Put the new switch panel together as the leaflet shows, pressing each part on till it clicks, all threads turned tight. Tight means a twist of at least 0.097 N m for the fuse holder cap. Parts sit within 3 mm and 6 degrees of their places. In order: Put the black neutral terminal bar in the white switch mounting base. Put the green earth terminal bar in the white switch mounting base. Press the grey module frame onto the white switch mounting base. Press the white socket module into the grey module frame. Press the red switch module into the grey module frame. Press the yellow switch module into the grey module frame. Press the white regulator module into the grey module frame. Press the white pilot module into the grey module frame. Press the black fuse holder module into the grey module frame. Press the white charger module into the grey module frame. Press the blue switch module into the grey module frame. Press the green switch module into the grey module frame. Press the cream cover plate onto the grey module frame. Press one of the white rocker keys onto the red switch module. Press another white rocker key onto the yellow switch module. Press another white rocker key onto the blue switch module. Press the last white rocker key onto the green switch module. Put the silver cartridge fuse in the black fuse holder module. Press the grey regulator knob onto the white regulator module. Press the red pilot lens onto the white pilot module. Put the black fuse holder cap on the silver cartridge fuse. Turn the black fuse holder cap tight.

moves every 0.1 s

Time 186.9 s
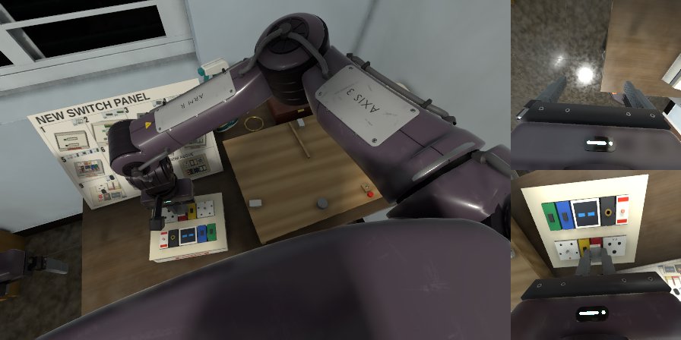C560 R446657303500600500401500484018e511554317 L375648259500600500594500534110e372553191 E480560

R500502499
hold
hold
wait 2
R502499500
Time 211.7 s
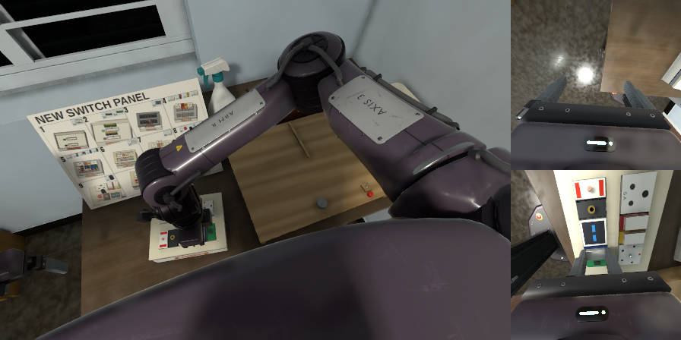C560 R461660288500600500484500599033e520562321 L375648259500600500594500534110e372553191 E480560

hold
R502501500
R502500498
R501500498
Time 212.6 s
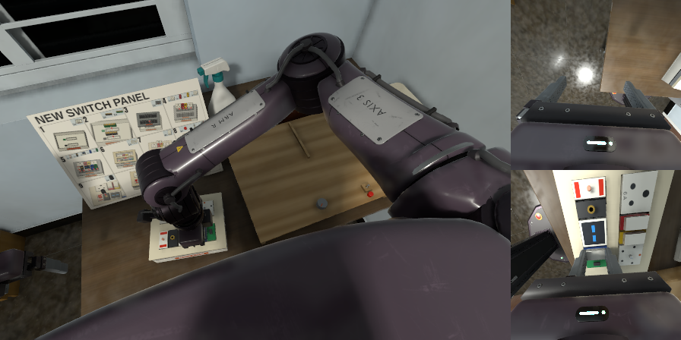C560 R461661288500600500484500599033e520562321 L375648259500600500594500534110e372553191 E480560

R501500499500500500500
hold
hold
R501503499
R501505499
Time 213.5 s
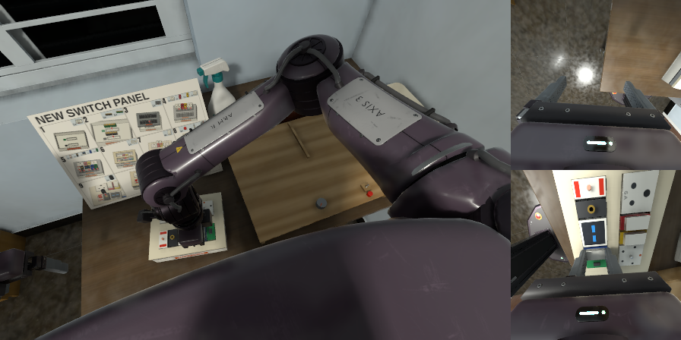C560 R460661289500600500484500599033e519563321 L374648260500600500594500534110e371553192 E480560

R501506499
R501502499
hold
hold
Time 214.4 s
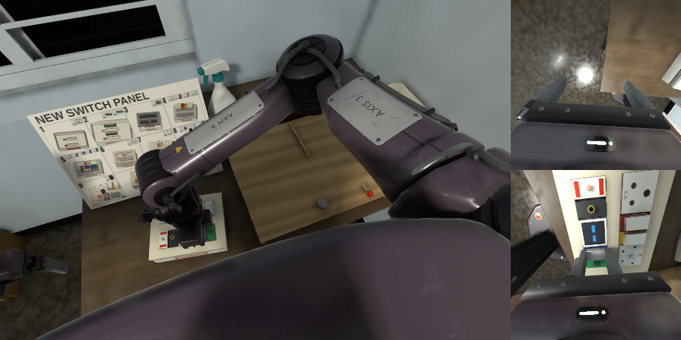C560 R461661288501600500484500599033e520562321 L375648259500600500594500534110e372553191 E480560

hold
hold
hold
R501499500
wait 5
R502500500
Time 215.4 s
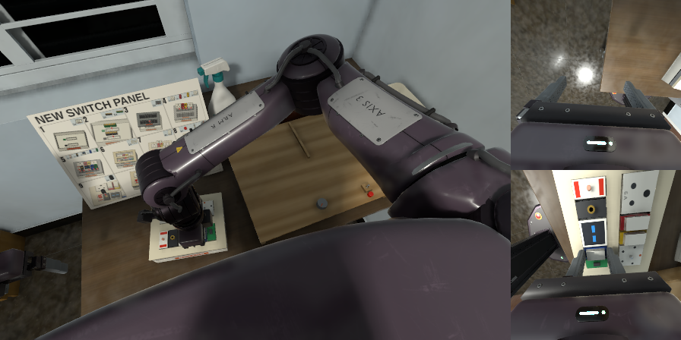C560 R461661288500600500484500599040e520562321 L375648259500600500594500534110e372553191 E480560

hold
hold
hold
R502488499500500500506
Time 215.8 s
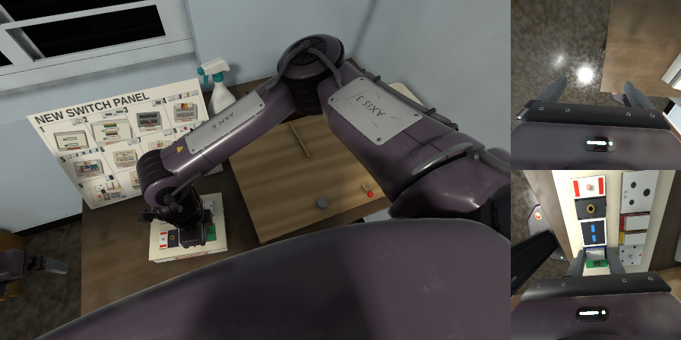C560 R461661288501600500484500599040e520562321 L375648259500600500594500534110e372553191 E480560

R505478501e504484504
R518479509
R534486517500499500500
R546492523500498501500
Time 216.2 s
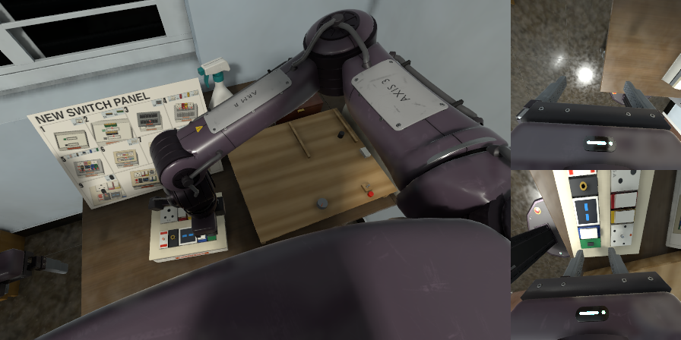C560 R471653294500600500483500598046e529556325 L375648259500600500594500534110e372553191 E480560

R553498527500498500500
R555500528500498500500e558490506
R554500527500498500500e558488501
R554499527500497499500
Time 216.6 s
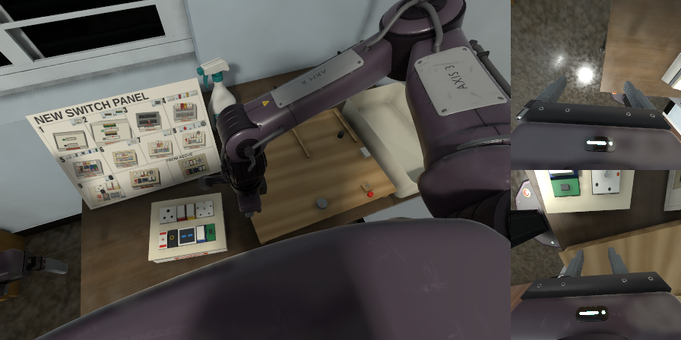C560 R495652306500600500480500598046e555551327 L375648259500600500594500534110e372553190 E480560

R554499526500497499500
R555500527500497500500
R554500528500497500500
R554500528500497500500e549493476
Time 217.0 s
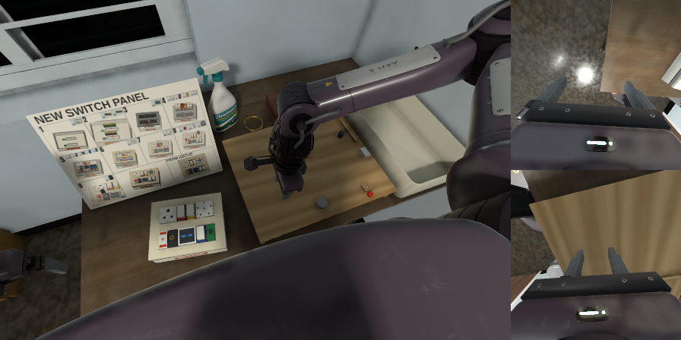C560 R518652319500600500475500597046e581549320 L374648259500600500594500534110e371553190 E480560

R554500527500497500500
R554499527500497500500
R554500527500497499500e538507469
R554500528501497499500e531506471
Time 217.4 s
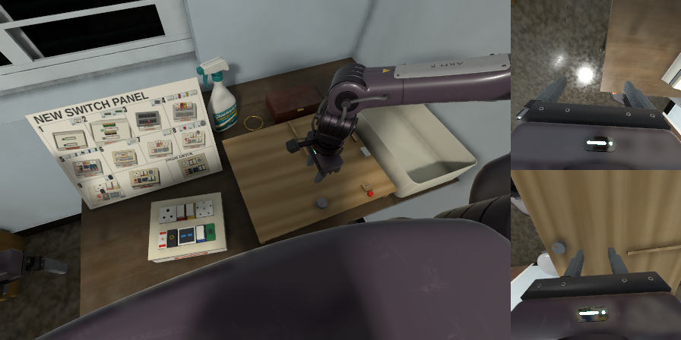C560 R542652331500600500470500596046e601548306 L374647259500600500594500534110e371552190 E480560

R554500527
R554499528500498500500
R554500527500497500500
R553499528501497500500
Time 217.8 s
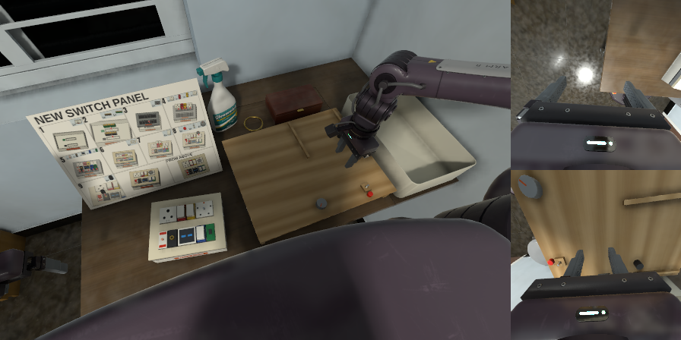C560 R566653343500600500467500594046e610551295 L374648259500600500594500534110e371553191 E480560

R552500527
R546502523500498499500
R538506519
R522512511
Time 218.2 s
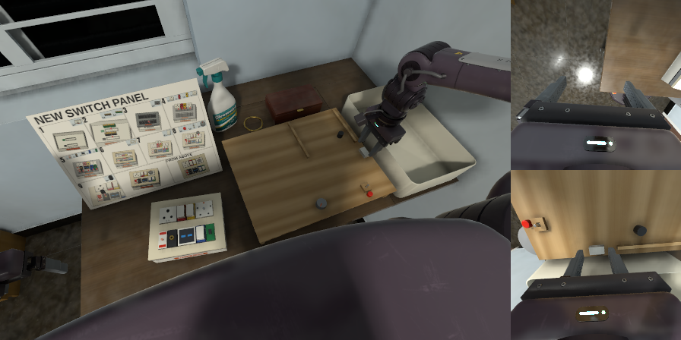C560 R585655353500600500465500594046e611551293 L374648259500600500594500534110e371553191 E480560

R508517503
R502511500
hold
hold
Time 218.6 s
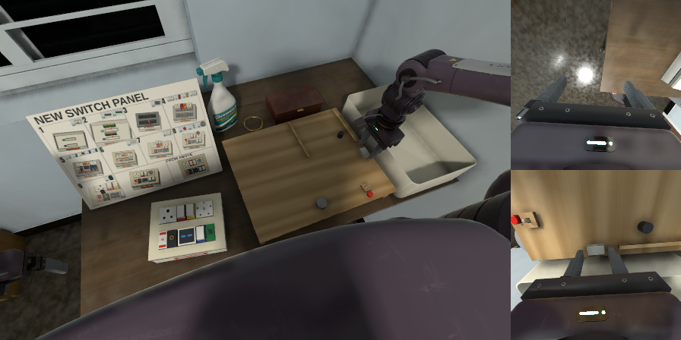C560 R586659354500600500465500594046e610552295 L374648259500600500594500534110e371553191 E480560

hold
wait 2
R499500499
hold
R499499499
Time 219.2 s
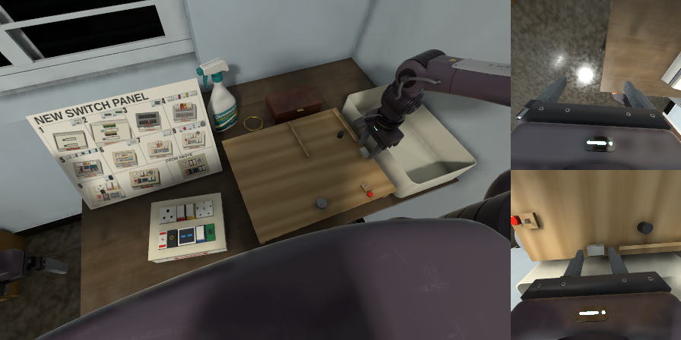C560 R586659354500600500465500594046e610552295 L374648259500600500594500534110e371553191 E480560

hold
hold
hold
R500501499
R500504499
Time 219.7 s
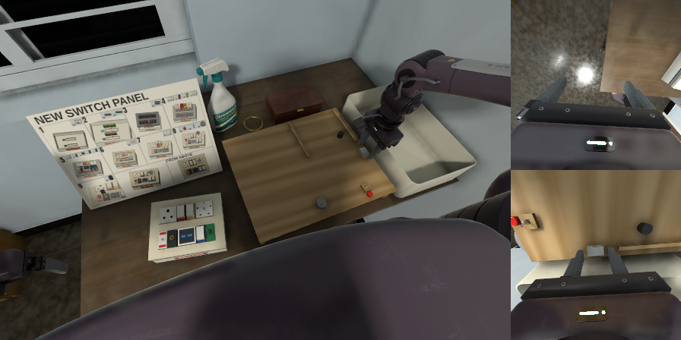C560 R585659354500600500465500594046e610552295 L374648259500600500594500534110e371553191 E480560

R500506498
R500507498
R500506499
R501504500
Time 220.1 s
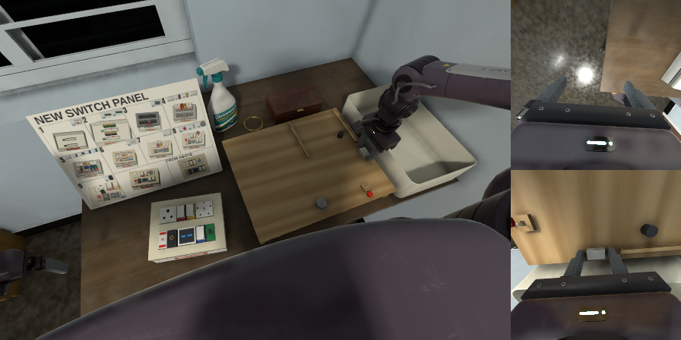C560 R585662354500600500465500594046e609553296 L374648259500600500594500534110e371553191 E480560

R501502499
hold
hold
hold
R499499500500500500460
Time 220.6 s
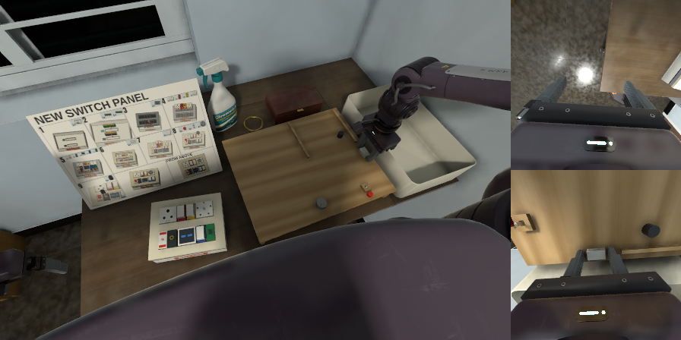C560 R585663354500600500465500594046e609553296 L374648259500600500594500534110e371553191 E480560

R500499500500500500460
R500499499500500500460
hold
R500499499501500500462
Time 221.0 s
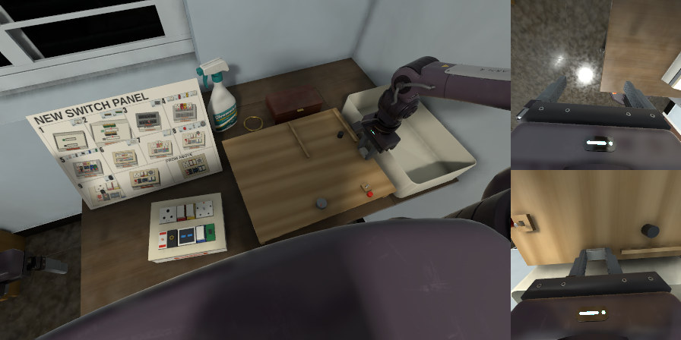C560 R585663354500600500465500594033e609553296 L374648259500600500594500534110e371553191 E480560

hold
hold
hold
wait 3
R497489497
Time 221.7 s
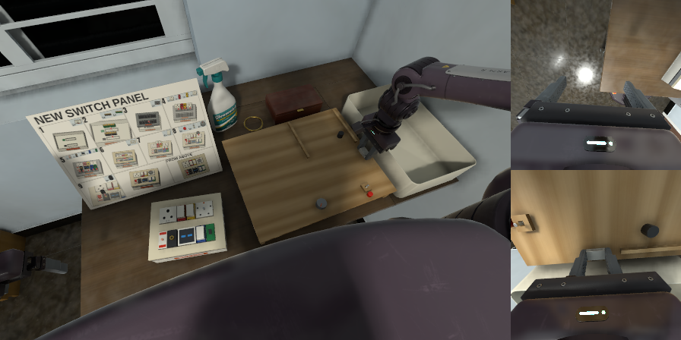C560 R585663354500600500465500594033e609553296 L374648259500600500594500534110e371553191 E480560

R492479494
R479479487
R464485479499501500500
R453492474499502500500
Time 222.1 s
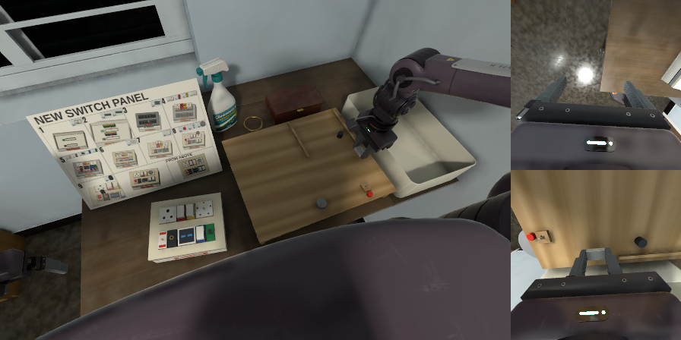C560 R576655349500600500466500594033e611552293 L374648259500600500594500534110e371553191 E480560

R447497471
R446500470500502500500e489498517
R447500470500503501500e485498521
R447499470500503501500e480498525
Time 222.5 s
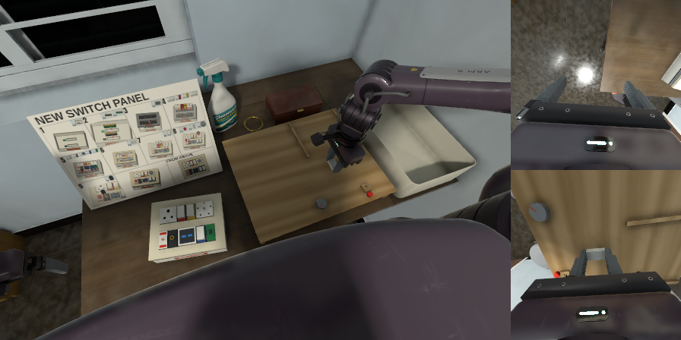C560 R552655336500600500469500595033e607552299 L374648259500600500594500534110e371553191 E480560

R447499470500503500500
R447500469499503500500
R447500469499503501500
R447499471500503501500
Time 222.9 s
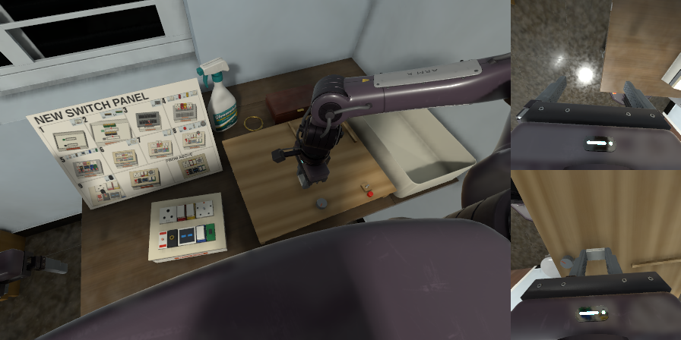C560 R528654323500600500473500596033e594553312 L374648259500600500594500534110e371553191 E480560

R447499471500504500500e450504531
R447500470500504500500
R447500470500503501500
R448499470500503501500
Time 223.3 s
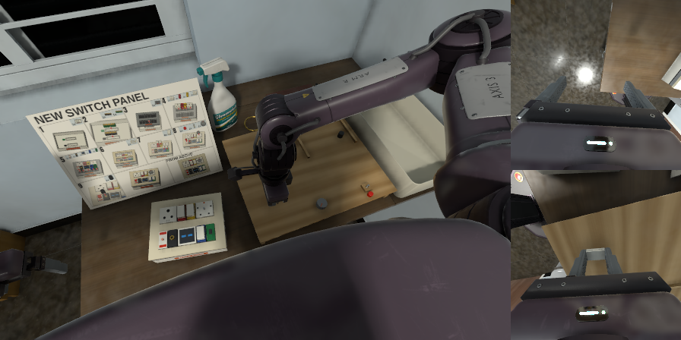C560 R504654310500600500478500598033e570556324 L374648259500600500594500534110e372553190 E480560

R448499470500503500500e435506511
R447500470500502500500e430498506
R448500471500502501500e435499499
R454500473500502501500e446504494
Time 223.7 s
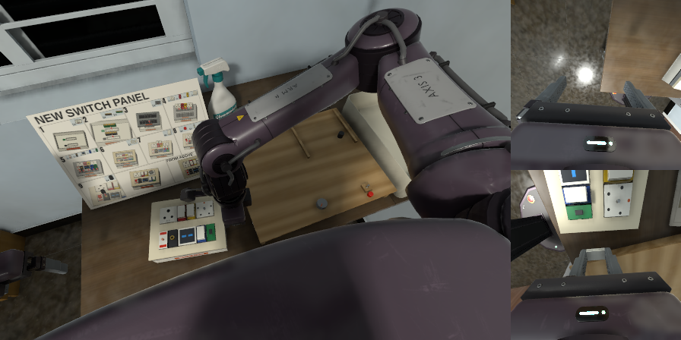C560 R481655297500600500482500598033e541557327 L375648259500600500594500534110e372553191 E480560

R461501477e455507491
R473505484500501501500
R484508490
R493505496
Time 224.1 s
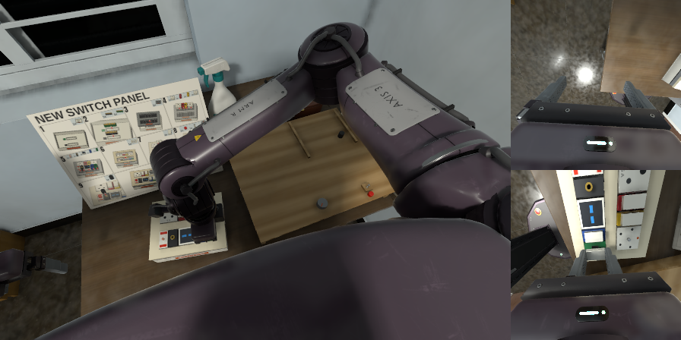C560 R468657289500600500484500599033e527560324 L375648259500600500594500534110e372553191 E480560

R499502499500500500500
hold
hold
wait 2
R502499500
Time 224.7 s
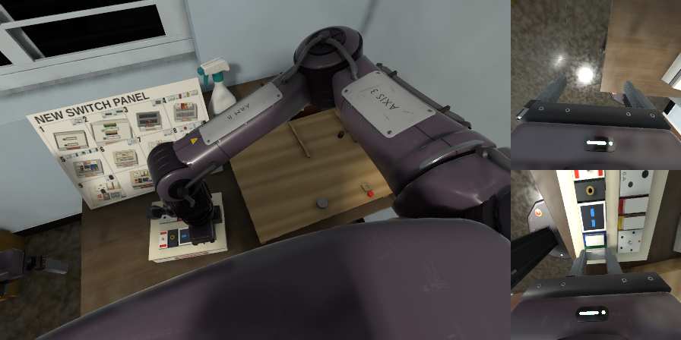C560 R467657289500600500484500599033e526561323 L375648259500600500594500534110e372553191 E480560

R503499500
hold
hold
hold
R501501499
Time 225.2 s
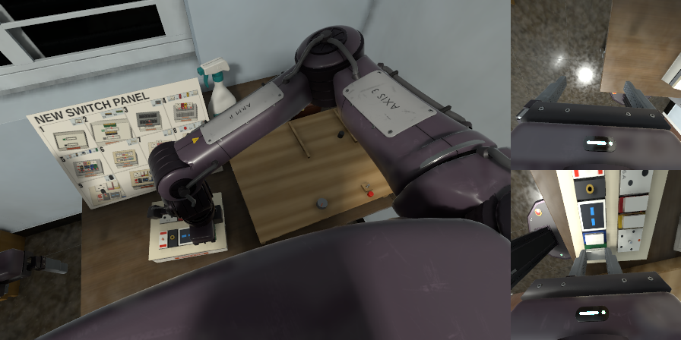C560 R467657289500600500484500599033e526561323 L375648259500600500594500534110e372553191 E480560

R501503499
R501504500
R501505500
R502505499
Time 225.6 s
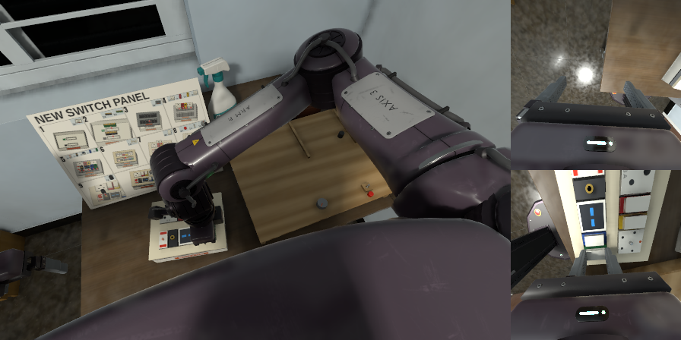C560 R467659289500600500484500599033e526562323 L375648259500600500594500534110e372553191 E480560

R502503499
R501501499
hold
R500501499
R499501500
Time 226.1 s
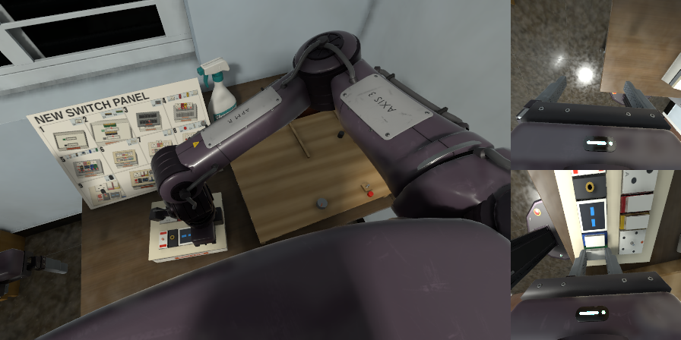C560 R467660289500600500484500599033e526562323 L375648259500600500594500534110e372553191 E480560

hold
R501502501
hold
R501499499
hold
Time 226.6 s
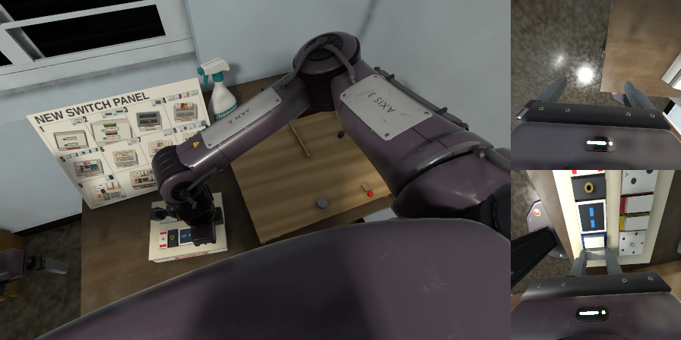C560 R467661290500600500484500599033e526563323 L375648259500600500594500534110e372553191 E480560

hold
R501502499
R502505499
R502508499
R502510499
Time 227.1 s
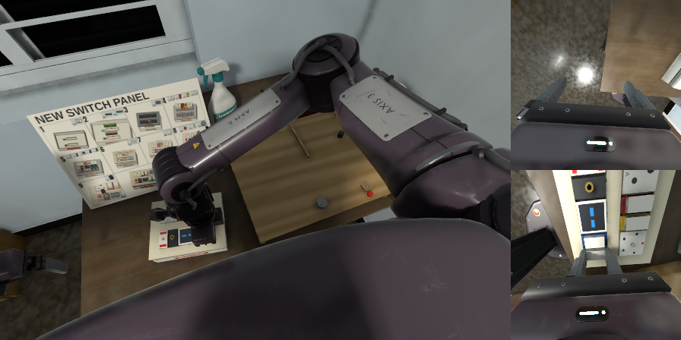C560 R467661290500600500484500599033e525563323 L375648260500600500594500534110e371553191 E480560

hold
hold
R501505499
R501502499
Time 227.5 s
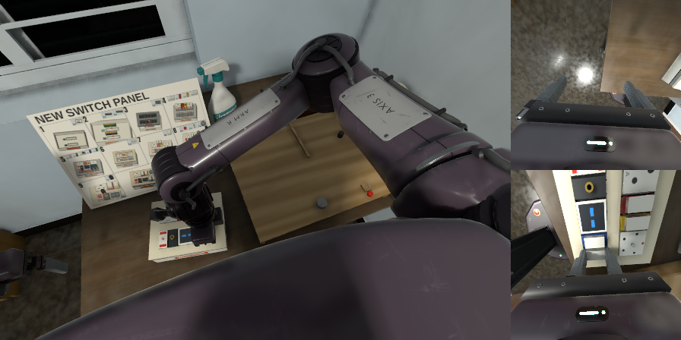C560 R467661290500600500484500599033e525563323 L374648260500600500594500534110e371553191 E480560

R501501499
hold
hold
R501500499500500500510
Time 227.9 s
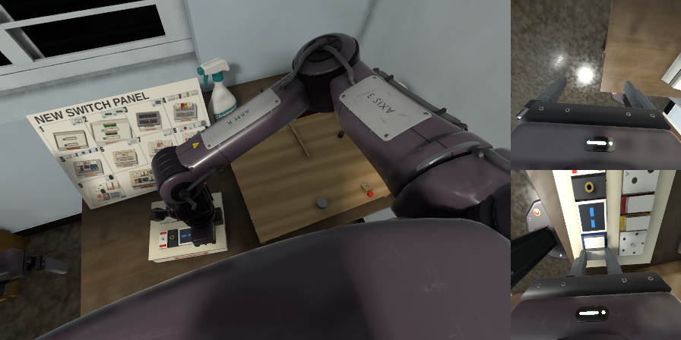C560 R467661289500600500484500599033e526563323 L375648259500600500594500534110e372553191 E480560

R501500499500500500507
hold
hold
hold
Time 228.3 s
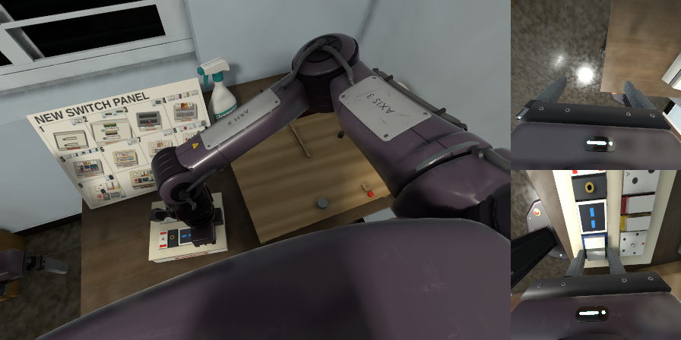C560 R467661289501600500484500599041e526563323 L375648259500600500594500534110e372553191 E480560

hold
hold
R501499500
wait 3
R506490501500500501497
R512482503
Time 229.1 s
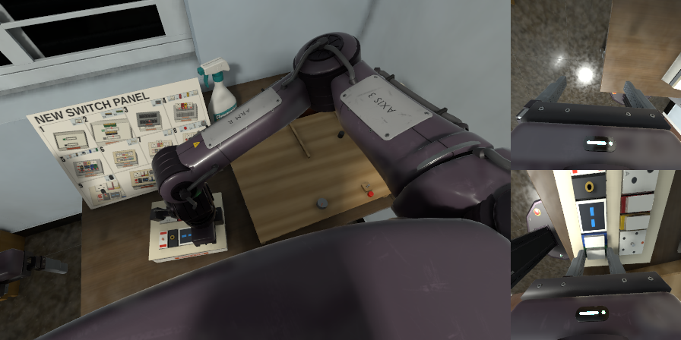C560 R468659290500600500484500599040e527562323 L375648259500600500594500534110e372553191 E480560

R526485507e524487508
R541492511e537488509
R551496514500501500500
R556499515
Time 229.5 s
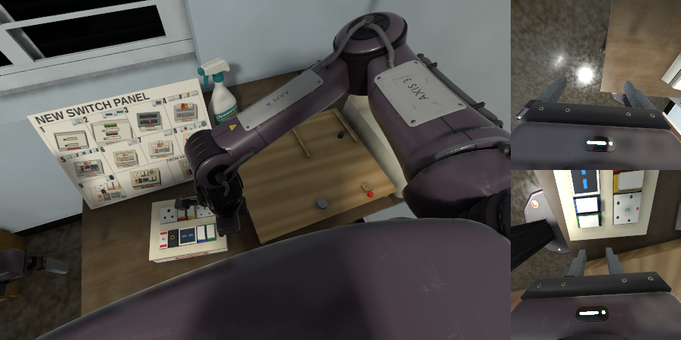C560 R484655294500600500484500599037e544558327 L375648259500600500594500534110e372553191 E480560

R557500516
R557500516500501499500e561491494
R557500516e560490487
R557499516500501500500e565490479
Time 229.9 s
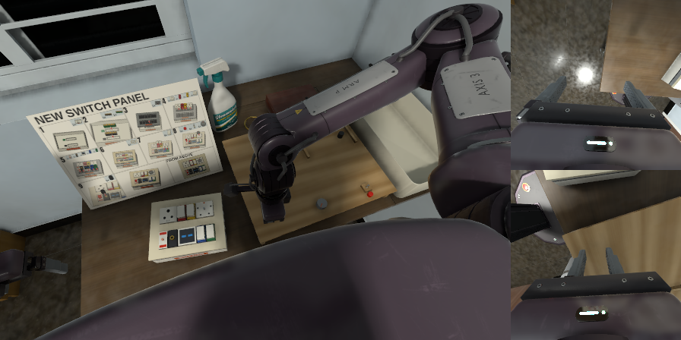C560 R509655302500600500485500599037e571554324 L374648259500600500594500534110e372553190 E480560

R558499516500501500500
R558500516
R557500516500501500500
R556500516500502500500
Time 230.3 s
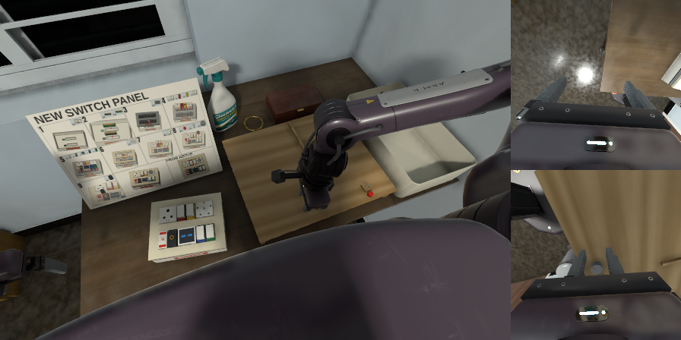C560 R534655309499600500487500599037e600551307 L374648259500600500594500534110e371553190 E480560

R557500516
R558500516500501499500
R557500517
R556500516
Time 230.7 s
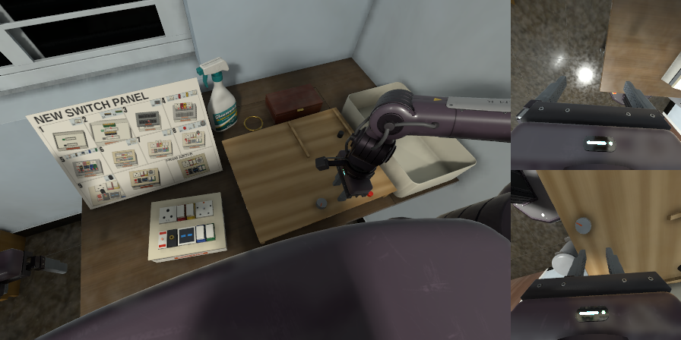C560 R559655317500600500489500599037e616553284 L374648259500600500594500534110e371553191 E480560

R550500514
R543501511500501500500
R531502509
R520504506501500499500
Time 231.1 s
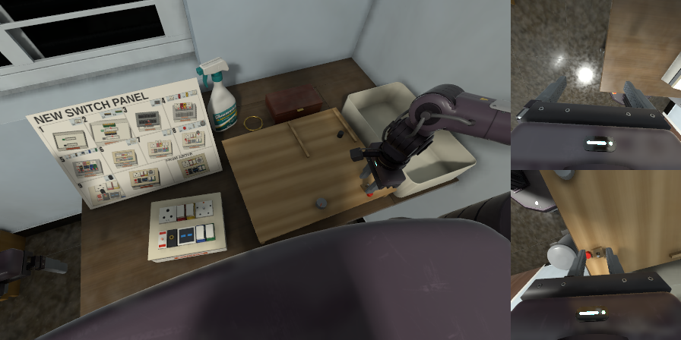C560 R577655322499600499489501599037e621554272 L374648260500600500594500534110e371553191 E480560

R510503503501500499500
hold
hold
hold
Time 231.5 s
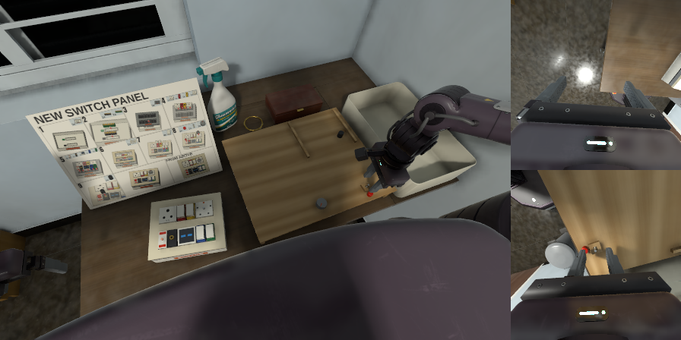C560 R580656323500600500489500599037e621554271 L374648259500600500594500534110e371553191 E480560

hold
hold
R499500499
hold
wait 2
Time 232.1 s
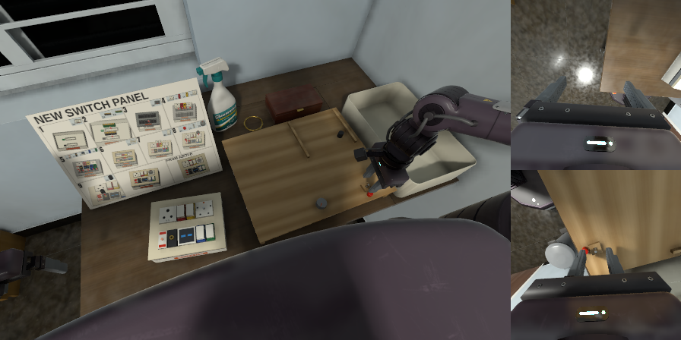C560 R580656323500600500489500599037e621554271 L374648259500600500594500534110e371553191 E480560

R500501499500500500480
R501503499
R501506499
R500507499
